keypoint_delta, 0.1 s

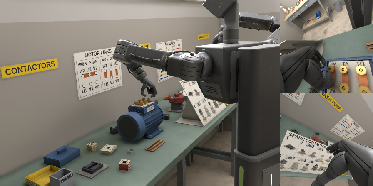R 443 168 1619, 0 100 0, -50 0 86, 81, tips 13 -10 103, 18 89 104, 3 90 105, -11 90 102, -24 88 86. L 21 395 1522, -18 98 -1, -98 -18 -4, 13, tips 14 -21 91, 14 -57 92, 6 -36 62, -8 -34 55, -18 -33 50. Base. Camera 599, -2 23 97, 100 7 0

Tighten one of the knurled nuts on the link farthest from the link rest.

R500500500 L498500505499498480504500499t500500500i500500500m500500500r500500500l500500500 B500500500
